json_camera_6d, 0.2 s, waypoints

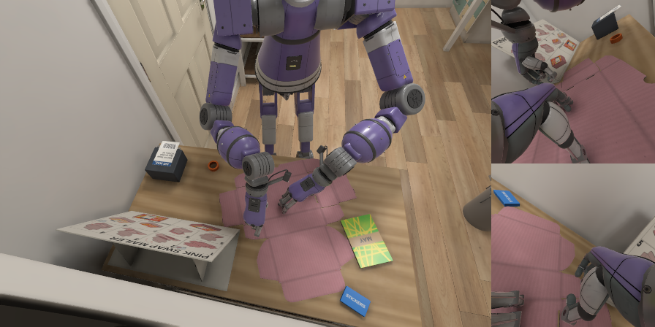R 52 185 795, 14 43 89, -24 89 -39, 23, tips 16 21 106, 16 73 108, 6 44 74, -10 40 66. L 178 127 862, 2 56 83, 93 -32 20, 96, tips 13 17 120, 22 -105 124, 9 -93 128, -13 -107 122. Base. Camera 828, -10 -53 -84
{"right": {"position": [0.052, 0.185, 0.795], "rotation": [0.960, 0.158, -0.231, -0.240, 0.889, -0.389], "gripper": 0.023, "thumb": [0.016, 0.021, 0.106], "index": [0.016, 0.073, 0.108], "middle": [0.006, 0.044, 0.074], "ring": [-0.010, 0.040, 0.066]}, "left": {"position": [0.178, 0.127, 0.862], "rotation": [-0.374, -0.764, 0.525, 0.927, -0.318, 0.198], "gripper": 0.096, "thumb": [0.013, 0.017, 0.120], "index": [0.022, -0.105, 0.124], "middle": [0.009, -0.093, 0.128], "ring": [-0.013, -0.107, 0.122]}, "base": [0.000, 0.000, 0.000]}

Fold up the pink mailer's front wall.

{"right": {"position": [0.056, 0.218, 0.796], "rotation": [0.944, 0.216, -0.249, -0.294, 0.893, -0.341], "gripper": 0.023, "thumb": [0.016, 0.021, 0.106], "index": [0.016, 0.073, 0.108], "middle": [0.006, 0.044, 0.074], "ring": [-0.010, 0.041, 0.066]}, "left": {"position": [0.178, 0.128, 0.862], "rotation": [-0.370, -0.767, 0.524, 0.929, -0.310, 0.203], "gripper": 0.096, "thumb": [0.014, 0.016, 0.120], "index": [0.021, -0.106, 0.124], "middle": [0.007, -0.097, 0.127], "ring": [-0.013, -0.107, 0.122]}, "base": [0.000, 0.000, 0.000]}
